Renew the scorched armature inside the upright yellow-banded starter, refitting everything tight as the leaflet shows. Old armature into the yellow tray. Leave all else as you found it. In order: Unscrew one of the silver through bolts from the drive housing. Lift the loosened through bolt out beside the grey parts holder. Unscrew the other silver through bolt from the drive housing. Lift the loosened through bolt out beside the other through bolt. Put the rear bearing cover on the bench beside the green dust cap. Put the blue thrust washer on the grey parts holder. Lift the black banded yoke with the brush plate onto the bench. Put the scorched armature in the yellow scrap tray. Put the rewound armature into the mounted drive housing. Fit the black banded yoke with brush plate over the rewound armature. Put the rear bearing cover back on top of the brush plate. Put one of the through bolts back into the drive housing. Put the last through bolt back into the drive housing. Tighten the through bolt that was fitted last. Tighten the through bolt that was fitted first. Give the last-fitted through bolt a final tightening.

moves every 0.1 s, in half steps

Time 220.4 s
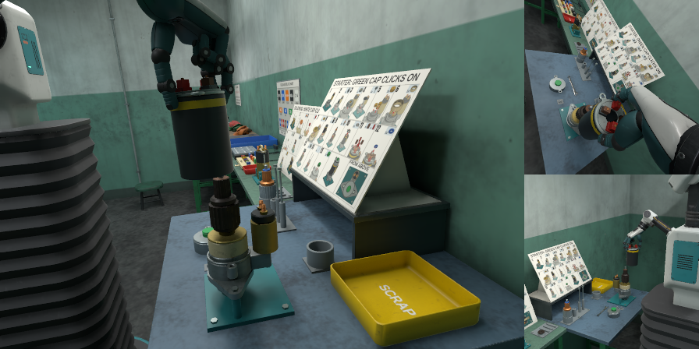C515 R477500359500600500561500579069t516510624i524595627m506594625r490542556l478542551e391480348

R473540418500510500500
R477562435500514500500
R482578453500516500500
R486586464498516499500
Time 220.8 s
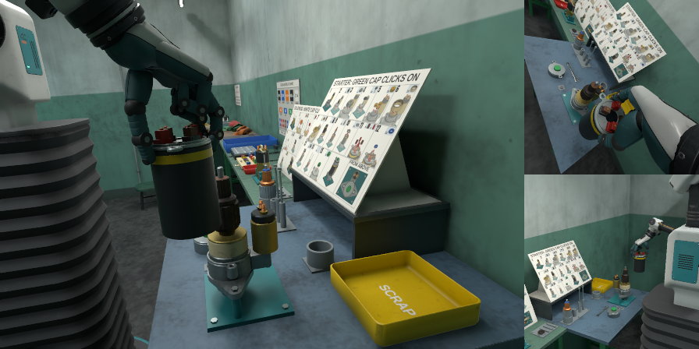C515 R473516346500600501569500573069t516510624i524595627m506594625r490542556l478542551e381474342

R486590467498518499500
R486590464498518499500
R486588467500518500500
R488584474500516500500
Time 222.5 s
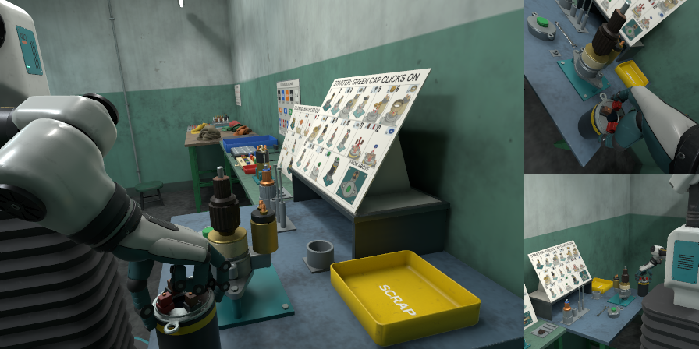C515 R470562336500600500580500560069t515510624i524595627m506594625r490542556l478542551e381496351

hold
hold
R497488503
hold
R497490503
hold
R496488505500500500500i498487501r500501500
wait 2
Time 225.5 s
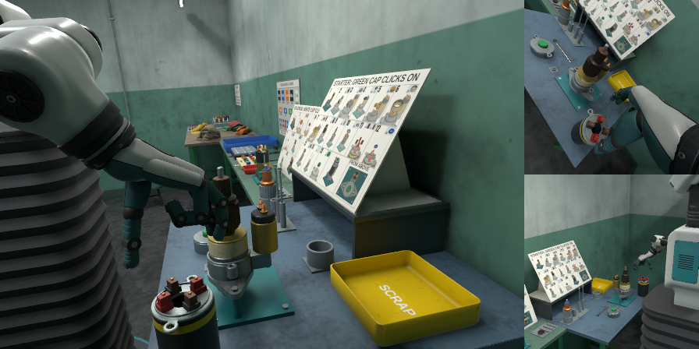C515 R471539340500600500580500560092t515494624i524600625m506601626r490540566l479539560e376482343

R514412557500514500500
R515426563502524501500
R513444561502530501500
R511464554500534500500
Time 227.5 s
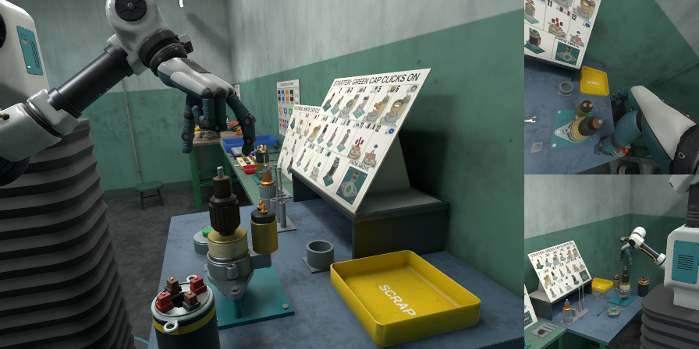C515 R481519376500600500595500469092t515494624i524600625m506601626r490540566l479539560e390513373

R497498503
hold
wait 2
R497506503t500509500i500489500m500491500
R499516504t500512500i500487500m500489500
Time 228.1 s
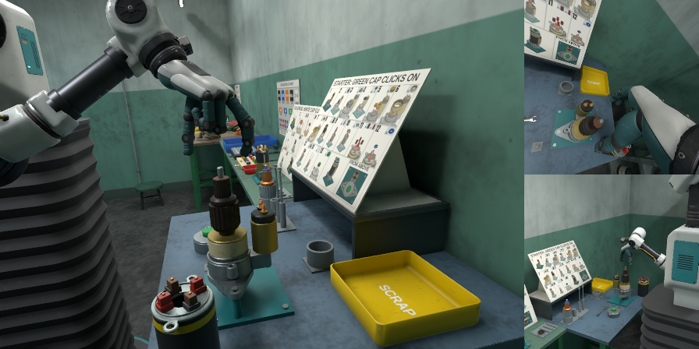C515 R481520376500600500595500469080t515499625i524593625m506595626r490540566l479539560e390513373

R498522506t500511500i500488500m500489500
R498520506t500510500i500488500m500488500
R499518504501500498500t500511500i500488500m500488500
R499516504t500510500i500495500m500489500
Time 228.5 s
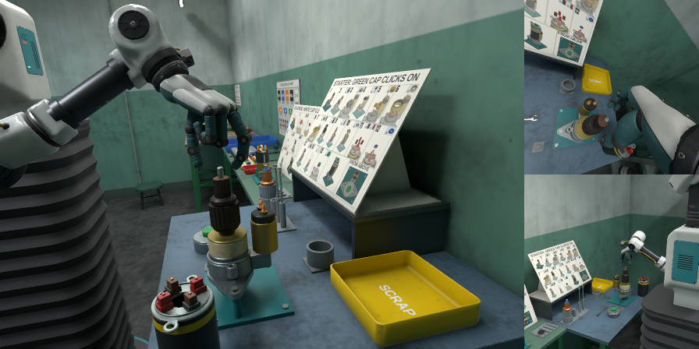C515 R481525377500600500595500469051t515513625i524578625m506580626r490540566l479539560e388515374

R499514504t500503500i500496500m500494500
R497512503t500502500
R499510502t500503500
R499510502t500506499i500497500m500496499r500500499
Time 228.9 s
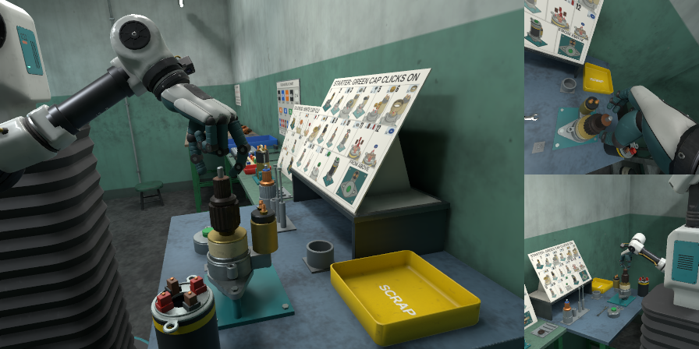C515 R481528377500600501595500469044t515517625i524576625m506576626r490540566l479539560e386516374

R500510503t500502500i500499500m500499500r499500500
R499510502r500500501
R499508502i500501500r500500501
R499508502m500501500
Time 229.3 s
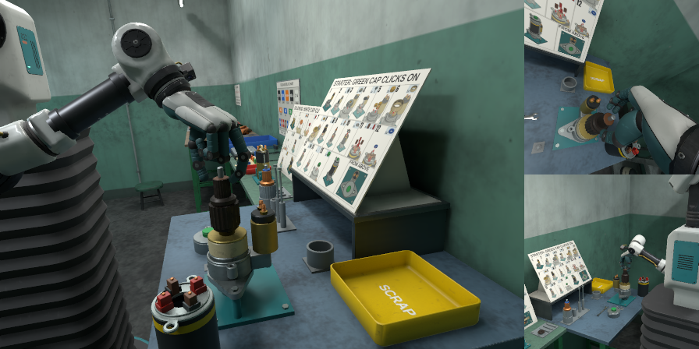C515 R481531377500600501595500469042t515518625i524575625m506575626r490540567l479539560e385517375

R497510503
R497510503
R499510502
R499508502
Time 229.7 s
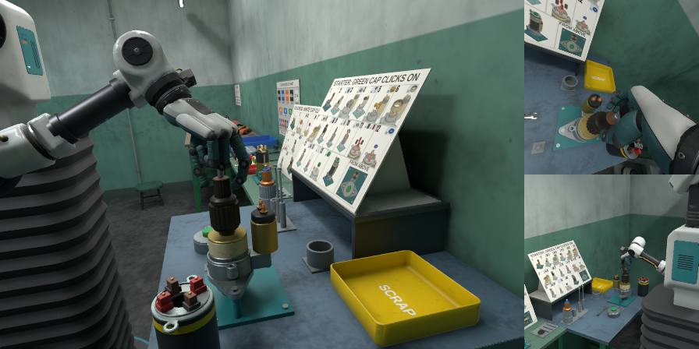C515 R481534377500600501595500469042t515518625i524575625m506575626r490540567l479539560e384518375

R499504502
hold
hold
Rt500506500i500495500m500495500
hold
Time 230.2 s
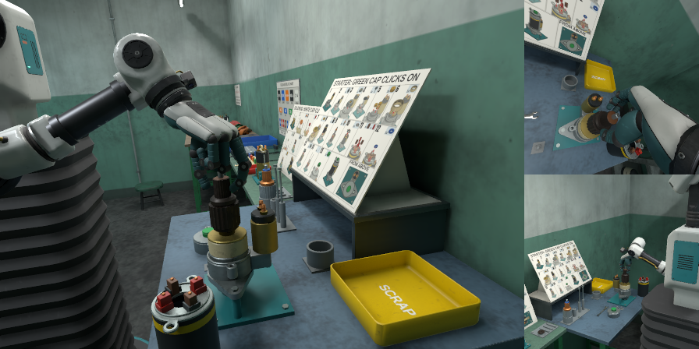C515 R481534377500600501595500469036t515521625i524572625m506573626r490540567l479539560e384518376

Rt500506500i500495500m500495500
Rt500505500i500495500m500495500
Rt500505500i500495500m500495500
Rt500505500i500495500m500494500
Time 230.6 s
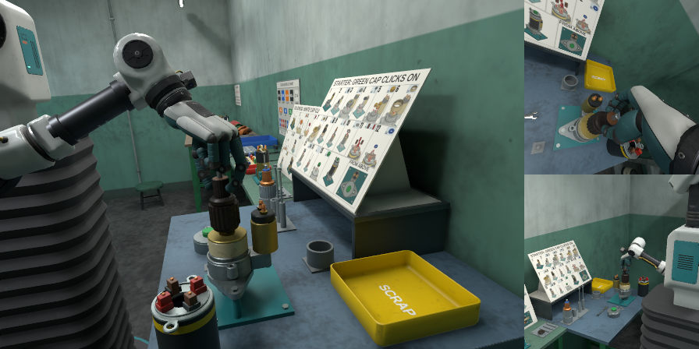C515 R481534377500600501595500469024t515527625i524566625m506567626r490540567l479539560e384518376

Rt500505500i500495500m500494500
Rt500502499i500499500m500499499r500500499
Rt500507498i499498499m500498498r500500498l500500498
Rr500500497l501500497
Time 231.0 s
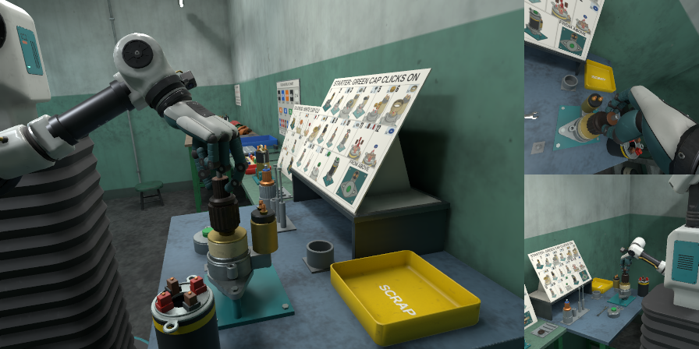C515 R481534377500600501595500469022t515528625i524565625m506566625r490540565l478539559e384518376

Rt500508498i499497499m500496499r500500497
Ri500496499r500500497l501500497
Rr500500497
Rl500501498
hold
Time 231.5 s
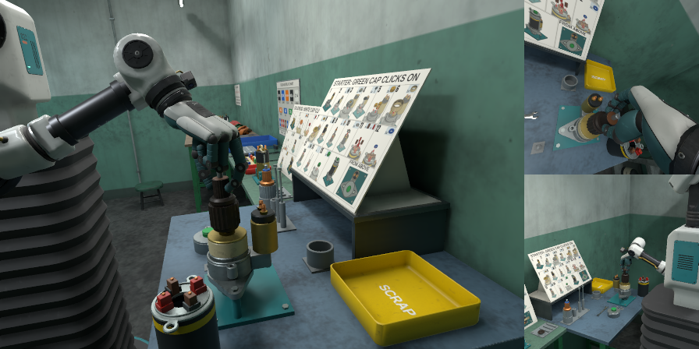C515 R481534377500600501595500469021t515529624i524565625m506565625r490540561l479540554e384518376

Rt501509498i499495499m500495498r500501499l500501499
Rt502519494i498490497m500490496
Rt503530488i497485495m499485493r500501498l500501499
Rt503533486i497484494m499484493r500501498l500501498
Rt503532487r500501498
Rm500484493r500501498l500500498
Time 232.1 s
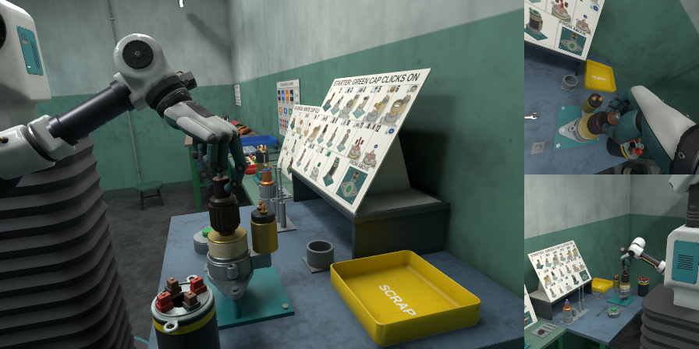C515 R481534377500600501595500469019t515530624i523564625m505565625r490542558l478541552e384518376

Rl500500499
Rr499501498
R499488502
R499480502
R500468503
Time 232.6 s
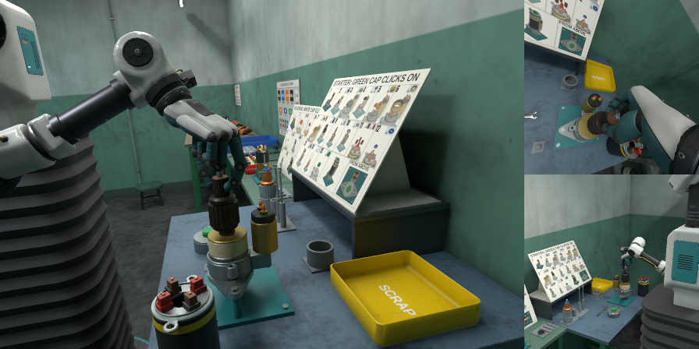C515 R481533377500600501595501469019t515530624i523564625m506565625r489543556l478541551e384518375

R499458504
R496442505498500499500
R497432503
R499424502
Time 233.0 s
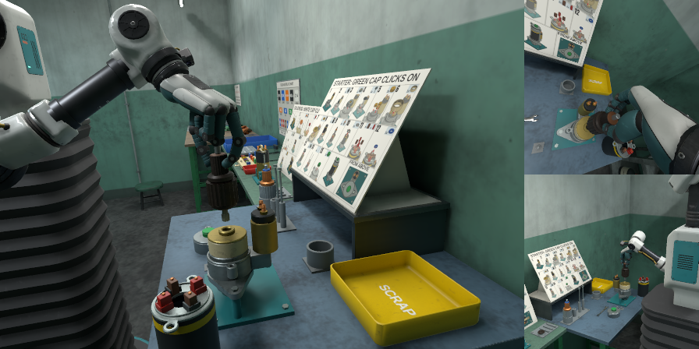C515 R481523377500600500595500469019t515530624i523564625m506565625r489543556l478541551e388515374

R497420503
R497426503
R497438503
R496464502
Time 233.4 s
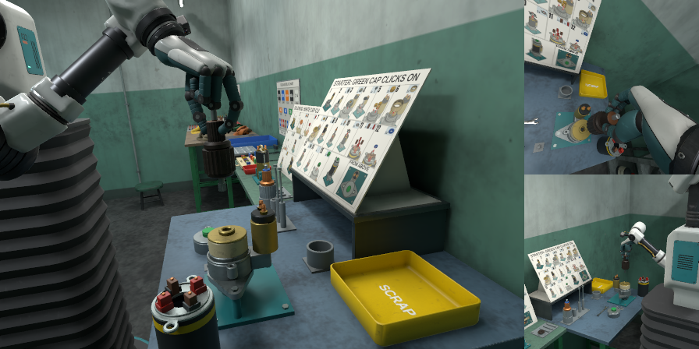C515 R481510377500600500595500469019t515530624i523564625m506565625r489543556l478541551e394511373

R497482500
hold
hold
hold
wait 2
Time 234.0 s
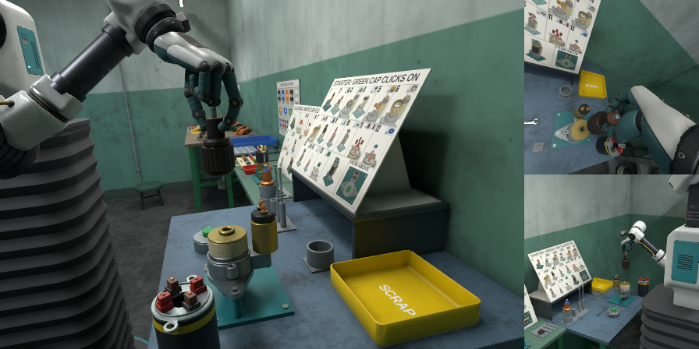C515 R481510377500600500595500469019t515530624i523564625m506565625r489543556l478541551e394510373

hold
hold
B499497504
B498491510
R497492500 B498484517
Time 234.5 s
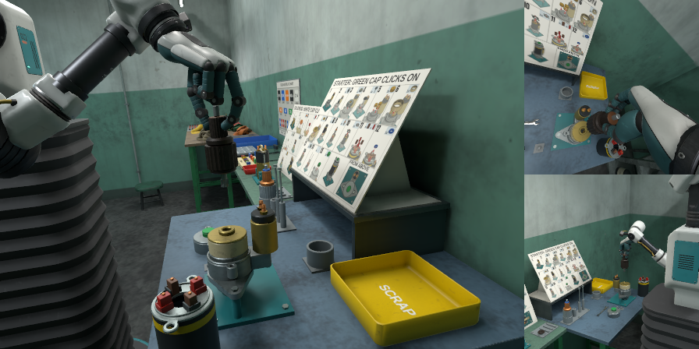C515 R482509378500600500595500470019t515530624i523564625m506565625r489543556l478541551e395510371

B497478524
B495473530
B494468536
B495463541
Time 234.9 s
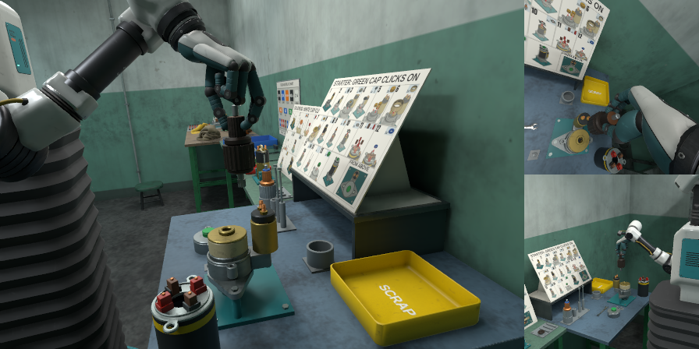C515 R490510379500600500598500480019t515530624i523564625m506565625r489543556l478541551e403510365

B494459546
B494457548
B494456550
B494455550
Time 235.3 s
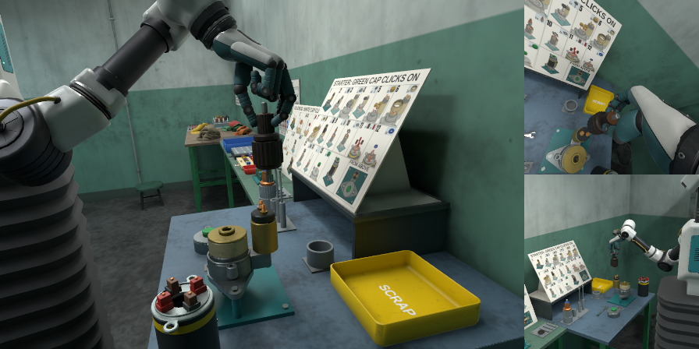C515 R502510382500600500600500494019t515530624i523564625m506565625r489543556l478541551e418510357

B493456549
B494458547
B494460545
B494463541
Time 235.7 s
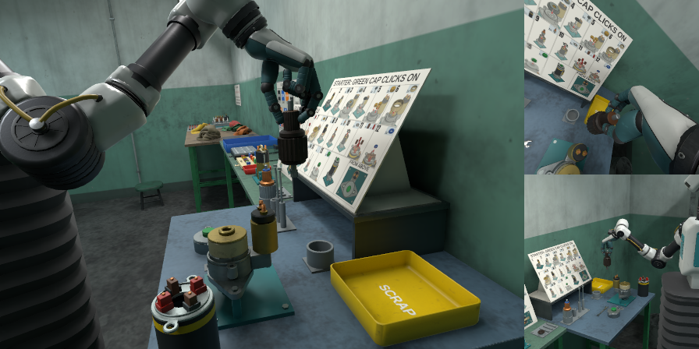C515 R513510388500600500600500508019t515530624i523564625m506565625r489543556l478541551e433510351

B495467537
B496472530
B496477525
B497484518
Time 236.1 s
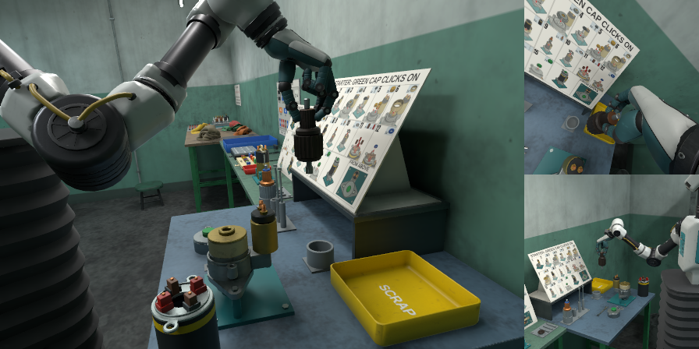C515 R520510391500600500599500516019t515530624i523564625m506565625r489543556l478541551e444510348

B499491510
hold
hold
hold
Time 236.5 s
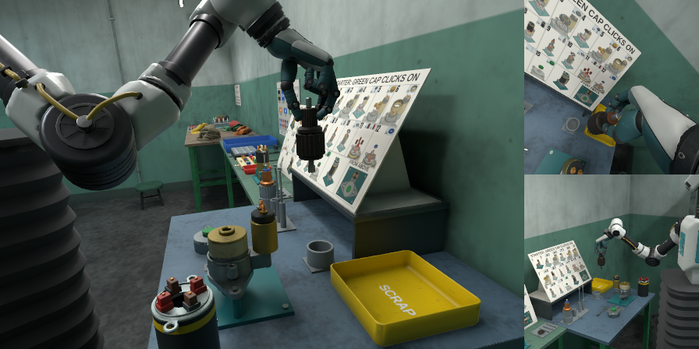C515 R520510393500600500598500518019t515530624i523564625m506565625r489543556l478541551e446510348

hold
hold
hold
hold
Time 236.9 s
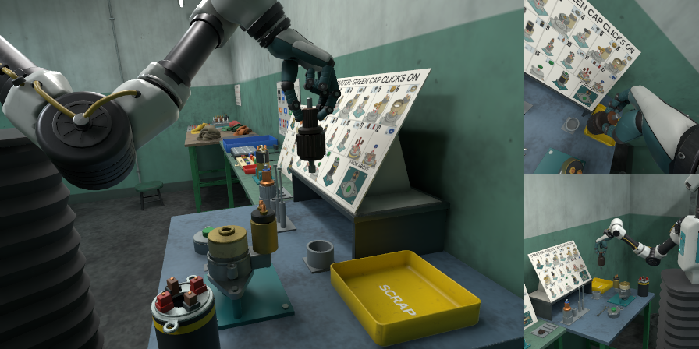C515 R520510392500600500598500517019t515530624i523564625m506565625r489543556l478541551e446510347

hold
hold
R496492502
R497502500e504506493
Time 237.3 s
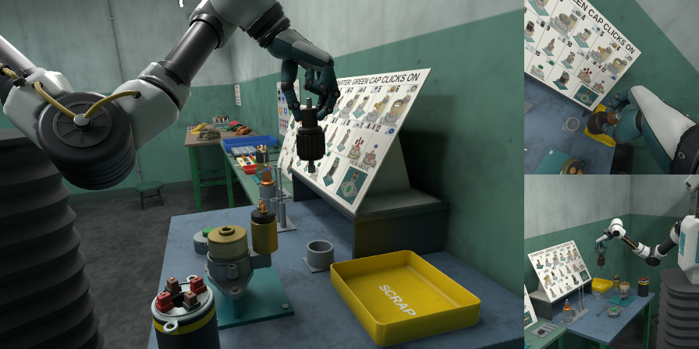C515 R520510392500600500598500518019t515530624i523564625m506565625r489543556l478541551e446510347

R497518500e504522493
R496538499e504538493
R497546500e502544491
R497548500e501546490
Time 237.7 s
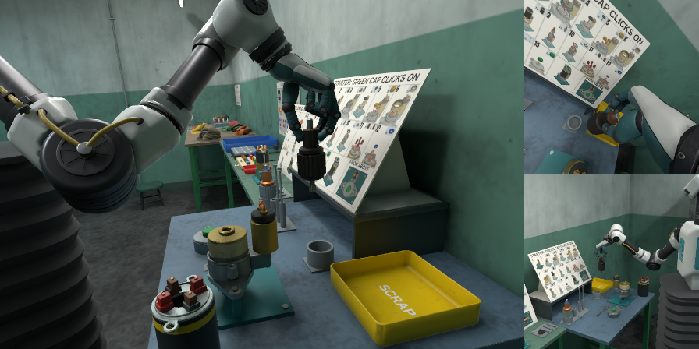C515 R520520392500600500598500517019t515530624i523564625m506565625r489543556l478541551e446518347

R496542502e502542491
R496532502500500500500e507538492
R496530502e508536491
R496530502e506536490
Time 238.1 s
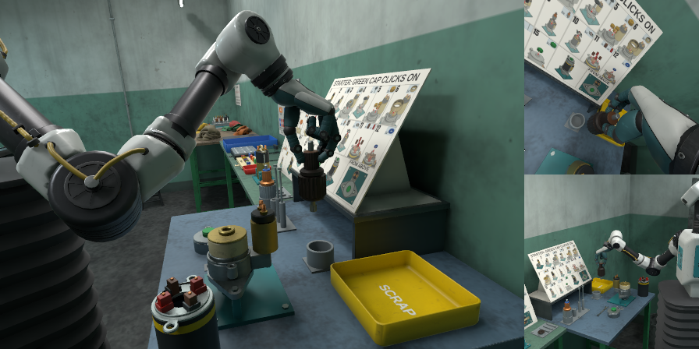C515 R520530392500600500598500517019t515530624i523564625m506565625r489543556l478541551e446527346

R497530500e508534488
R497520500t502531487e512530489
R497506500e509520489
hold
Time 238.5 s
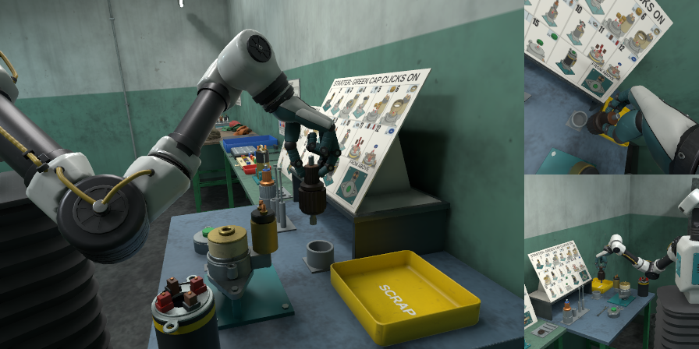C515 R520535392500600500598500517019t515530624i523564625m506565625r489543556l478541551e448535345

hold
hold
hold
R515496492500504500500
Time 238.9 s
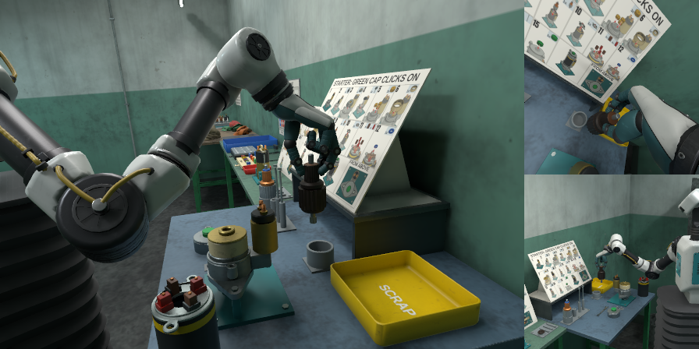C515 R520535392500600500598500517019t515530624i523564625m506565625r489543556l478541551e448534345

R534498482500510500500
R556502469498516499500
R570506462498520499500
R578506459500522497500
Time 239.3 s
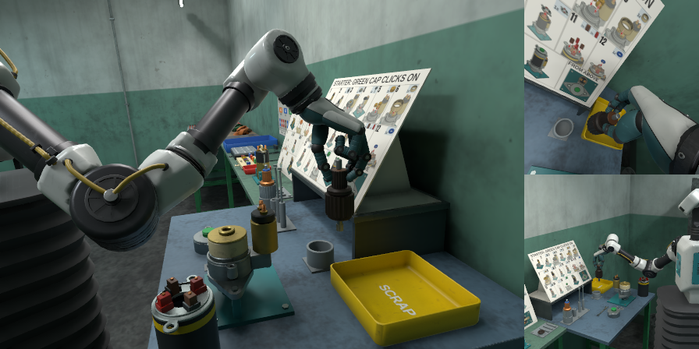C515 R534537385499600500600501505019t515530624i523564625m506565625r489543556l478541551e451532347

R576508460501520498500
R560522467501516498500
R538538477498512499500
R515548489
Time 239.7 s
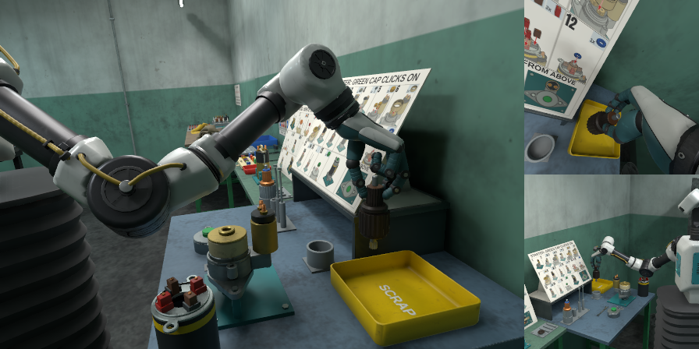C515 R546544379499600500600501494019t515530624i523564625m506565625r489543556l478541551e454530352

R503548497
R497548500
R497548500
R497542500
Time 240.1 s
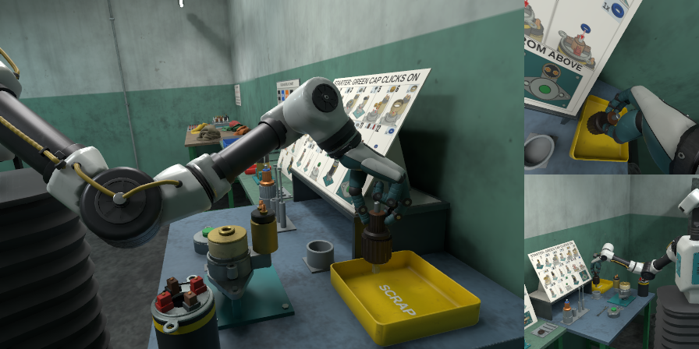C515 R546555379500600500600500494019t515530624i523564625m506565625r489543556l478541551e451534352

R496534499503502497500
R495516485515502497500
R493502468528500498500
R494494458534500498500
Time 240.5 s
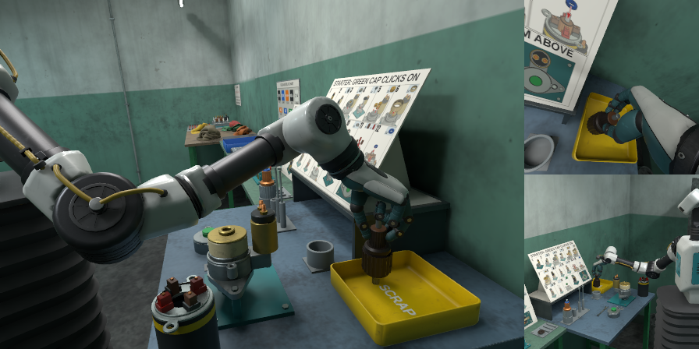C515 R546561376501600510600500494019t514530624i523564625m506565625r489543556l478541551e448534343

R494496458537500497500
R494498461537500497500
R494502464537500497500
R495506466535498499500t504531488i498484495
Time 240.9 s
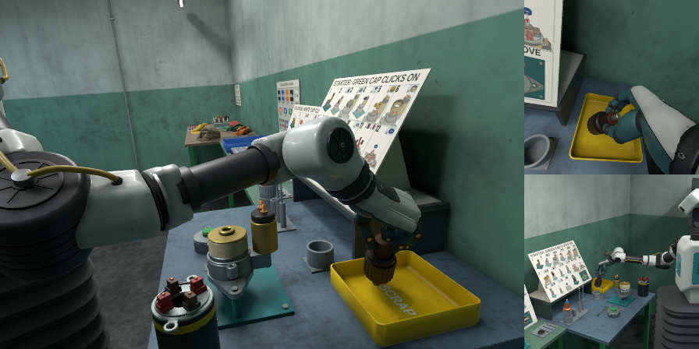C515 R545562368503592538600500494019t514530624i523564625m506565625r489543556l478541551e444523322

R493508465535500499500
R493512465537500497500
R495516466537500497500
R495516469535500499500
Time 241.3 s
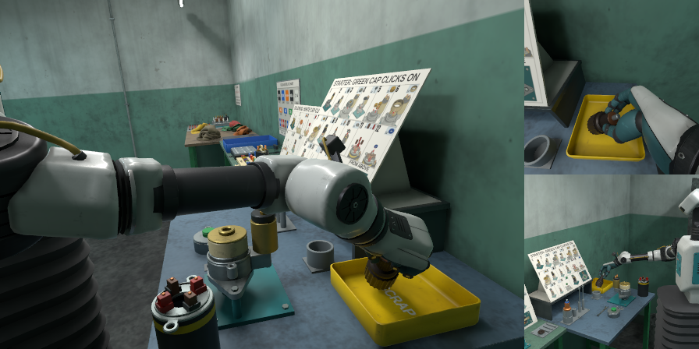C515 R545566362504579561600500495019t514530624i524563625m506565625r489543556l478541551e441512312

R497516473533500499500
R496518478530500499500
R494520479530502499500
R494520479531502498500t505531487
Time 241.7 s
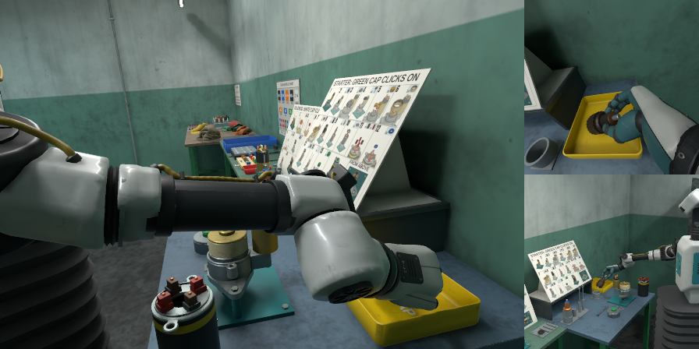C515 R545570357505564577600500493019t514530624i524563625m506565625r489543556l478541551e442511311

R496522480534500498500
R496518486530498496500
R495514493
R494512495503500500500
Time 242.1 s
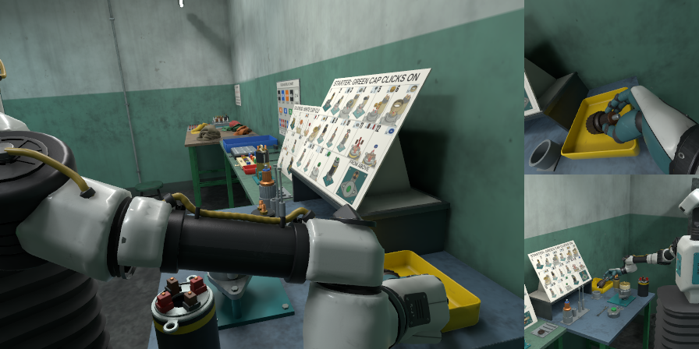C515 R545574354506550586600499494019t515530624i524564625m506565625r489543556l478541551e444517318

R494514498
R496514499
hold
hold
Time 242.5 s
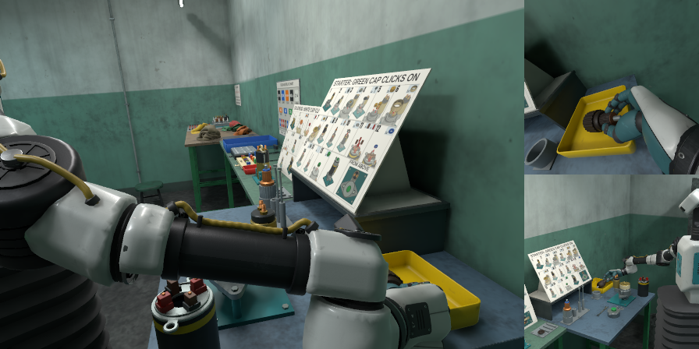C515 R545576353506550587600500494019t516530624i524564625m506565625r489543556l478541551e445519320

hold
R493500505
hold
hold
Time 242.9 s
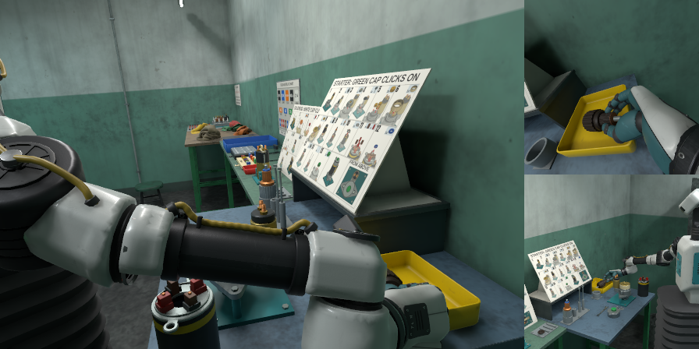C515 R544576353506550587600500494019t516530624i524564625m506565625r489543556l478541551e445519320

R497494503500500500500
hold
hold
hold
R496494502500500500500
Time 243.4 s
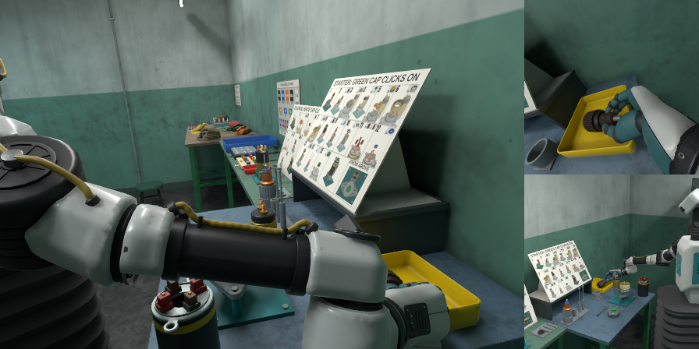C515 R544576353506549587600500494019t516530624i524564625m506565625r489543556l478541551e445519320

hold
hold
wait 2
R496496502t501518494i499491497m500490496
Rt500502500i500499500m500499500
